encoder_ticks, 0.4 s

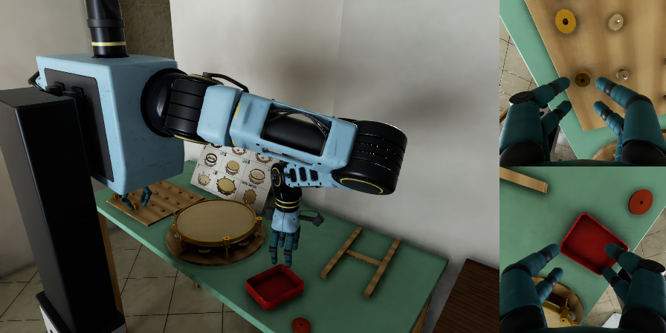R joints 69 67 -108 125 -120 66 43, 323 -241 113, 0 0 -100, -92 -39 0, 56, tips 19 -36 131, 19 36 131, -19 35 131, -19 -36 131. L joints 28 88 -82 114 -121 43 23, 261 405 46, 0 0 -100, 96 -27 0, 31, tips 19 23 131, 19 -24 131, -19 -23 131, -19 23 131. Torso joints 861. Base. Camera -268 -658 651, 68 62 -38, 67 -74 0
2829,2812,821,3468,677,2794,2535,56,19,-36,131,19,36,131,-19,35,131,-19,-36,131,2365,3052,1117,3340,677,2536,2311,31,19,23,131,19,-24,131,-19,-23,131,-19,23,131,861,0,0,2048

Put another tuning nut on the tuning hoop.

2829,2813,821,3469,677,2793,2535,55,19,-36,131,19,36,131,-19,36,131,-19,-36,131,2357,3029,1112,3315,664,2526,2321,31,19,23,131,19,-24,130,-19,-23,131,-19,23,131,861,0,0,2048
